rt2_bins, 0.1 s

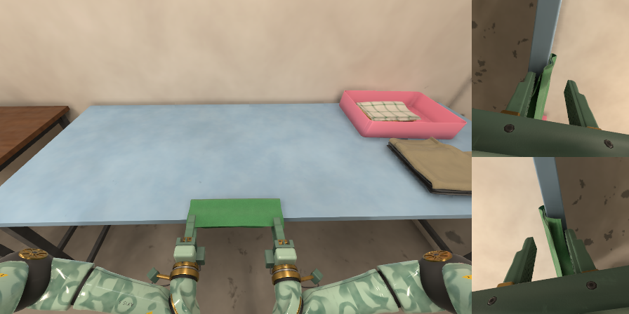R 458 -121 3, 100 1 -6, -6 -1 -100, 39. L 462 128 9, 100 3 -6, 6 -2 100, 39. Base. Head 0 42. Camera 161 0 551, 74 0 -67, 0 -100 0

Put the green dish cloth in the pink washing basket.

0 128 128 129 128 128 128 171 128 128 129 128 128 128 173 128 128 128 128 128
